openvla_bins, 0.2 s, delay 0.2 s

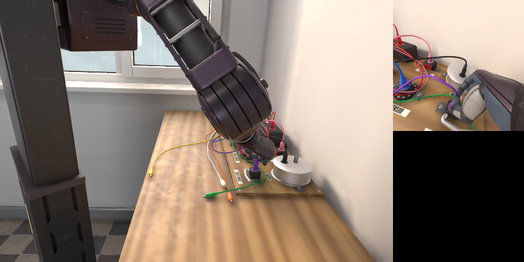R 187 87 769, 0 68 73, 100 6 -5, 0, tips 15 29 89, 17 40 90, 5 37 53, -8 36 47, -18 35 43. Base. Camera 420, 3 -93 -36

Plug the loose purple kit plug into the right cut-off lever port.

128 125 127 128 128 128 0 128 124 130 127 133 131 128 128 130 128 128 128 128 128 129 128 128 128
